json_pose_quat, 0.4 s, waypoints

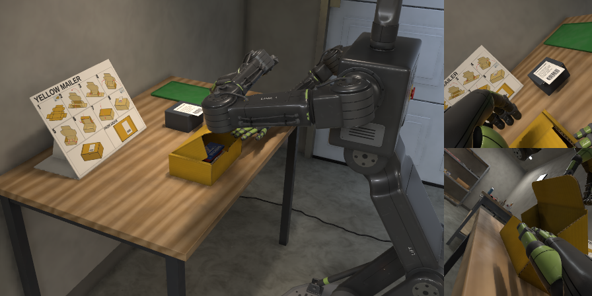R 439 -168 801, 14 61 -78, 16 76 62, 31, tips 56 104 74, 27 143 97, 4 156 99, -18 147 94, -40 123 85. L 486 -77 1016, 16 -5 -99, -95 25 -17, 60, tips 15 -10 124, 21 -85 125, 4 -85 125, -13 -86 122, -27 -88 109. Base. Camera -127 1270 1655, 37 -79 -48, -90 -43 1
{"right": {"position": [0.439, -0.168, 0.801], "rotation": [0.040, 0.100, 0.938, 0.329], "gripper": 0.031, "thumb": [0.056, 0.104, 0.074], "index": [0.027, 0.143, 0.097], "middle": [0.004, 0.156, 0.099], "ring": [-0.018, 0.147, 0.094], "little": [-0.040, 0.123, 0.085]}, "left": {"position": [0.486, -0.077, 1.016], "rotation": [0.048, -0.608, 0.789, -0.072], "gripper": 0.060, "thumb": [0.015, -0.010, 0.124], "index": [0.021, -0.085, 0.125], "middle": [0.004, -0.085, 0.125], "ring": [-0.013, -0.086, 0.122], "little": [-0.027, -0.088, 0.109]}, "base": [0.000, 0.000, 0.000]}

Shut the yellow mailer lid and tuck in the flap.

{"right": {"position": [0.438, -0.169, 0.791], "rotation": [0.031, 0.104, 0.943, 0.315], "gripper": 0.027, "thumb": [0.057, 0.104, 0.074], "index": [0.027, 0.144, 0.097], "middle": [0.003, 0.148, 0.108], "ring": [-0.018, 0.139, 0.104], "little": [-0.039, 0.122, 0.085]}, "left": {"position": [0.490, -0.075, 0.963], "rotation": [0.071, -0.623, 0.773, -0.098], "gripper": 0.063, "thumb": [0.015, -0.007, 0.124], "middle": [0.004, -0.084, 0.125], "little": [-0.028, -0.087, 0.109]}}
